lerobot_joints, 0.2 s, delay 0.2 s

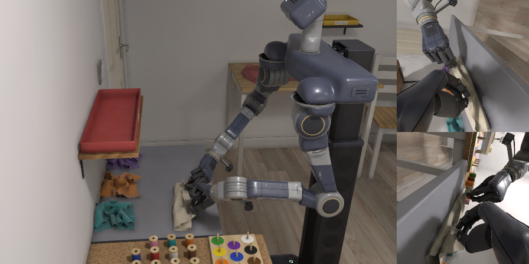R joints 81 42 -134 104 -6 -6 -33, 428 -45 51, 86 13 -49, -12 99 4, 0, tips 16 43 121, 23 56 124, 6 54 123, -10 43 56, -22 42 51. L joints -10 -13 11 110 47 -63 -112, 418 103 48, 66 -3 -75, 0 100 -4, 0, tips 16 -46 122, 24 -57 125, 6 -51 123, -10 -43 56, -22 -42 51. Torso joints 580. Base. Camera 508 1289 942, -8 -89 -44, -100 9 0
{"right_j1.pos": 81.4, "right_j2.pos": 42.0, "right_j3.pos": -134.4, "right_j4.pos": 103.8, "right_j5.pos": -5.6, "right_j6.pos": -6.3, "right_j7.pos": -32.9, "right_grip.pos": 0, "right_thumb_x.pos": 15.8, "right_thumb_y.pos": 43.2, "right_thumb_z.pos": 121.2, "right_index_x.pos": 23.0, "right_index_y.pos": 56.1, "right_index_z.pos": 124.3, "right_middle_x.pos": 6.0, "right_middle_y.pos": 54.4, "right_middle_z.pos": 123.2, "right_ring_x.pos": -10.0, "right_ring_y.pos": 43.1, "right_ring_z.pos": 55.8, "right_little_x.pos": -21.7, "right_little_y.pos": 41.9, "right_little_z.pos": 51.2, "left_j1.pos": -10.2, "left_j2.pos": -12.7, "left_j3.pos": 11.2, "left_j4.pos": 109.6, "left_j5.pos": 47.1, "left_j6.pos": -63.2, "left_j7.pos": -112.3, "left_grip.pos": 0, "left_thumb_x.pos": 15.6, "left_thumb_y.pos": -46.2, "left_thumb_z.pos": 121.9, "left_index_x.pos": 24.3, "left_index_y.pos": -56.8, "left_index_z.pos": 125.0, "left_middle_x.pos": 5.6, "left_middle_y.pos": -51.1, "left_middle_z.pos": 122.7, "left_ring_x.pos": -9.8, "left_ring_y.pos": -42.9, "left_ring_z.pos": 55.6, "left_little_x.pos": -21.7, "left_little_y.pos": -41.7, "left_little_z.pos": 51.0, "t1.pos": 579.7, "forward.pos": 0.0, "left.pos": 0.0, "turn_left.pos": 0.0}

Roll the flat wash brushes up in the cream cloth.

{"right_j1.pos": 92.0, "right_j2.pos": 37.8, "right_j3.pos": -139.6, "right_j4.pos": 97.3, "right_j5.pos": -13.0, "right_j6.pos": 10.2, "right_j7.pos": -39.8, "right_grip.pos": 0, "right_thumb_x.pos": 17.1, "right_thumb_y.pos": 54.9, "right_thumb_z.pos": 116.1, "right_index_x.pos": 22.0, "right_index_y.pos": 48.4, "right_index_z.pos": 121.3, "right_middle_x.pos": 5.6, "right_middle_y.pos": 48.9, "right_middle_z.pos": 120.4, "right_ring_x.pos": -10.4, "right_ring_y.pos": 42.8, "right_ring_z.pos": 55.7, "right_little_x.pos": -21.1, "right_little_y.pos": 41.1, "right_little_z.pos": 51.8, "left_j1.pos": -10.2, "left_j2.pos": -13.7, "left_j3.pos": 11.0, "left_j4.pos": 108.7, "left_j5.pos": 48.0, "left_j6.pos": -61.4, "left_j7.pos": -113.9, "left_grip.pos": 0, "left_thumb_x.pos": 16.9, "left_thumb_y.pos": -59.4, "left_thumb_z.pos": 116.0, "left_index_x.pos": 21.9, "left_index_y.pos": -47.5, "left_index_z.pos": 121.8, "left_middle_x.pos": 5.4, "left_middle_y.pos": -46.9, "left_middle_z.pos": 120.5, "left_ring_x.pos": -10.2, "left_ring_y.pos": -42.6, "left_ring_z.pos": 55.7, "left_little_x.pos": -21.0, "left_little_y.pos": -40.9, "left_little_z.pos": 51.6, "t1.pos": 579.7, "forward.pos": 0.0, "left.pos": 0.0, "turn_left.pos": 0.0}
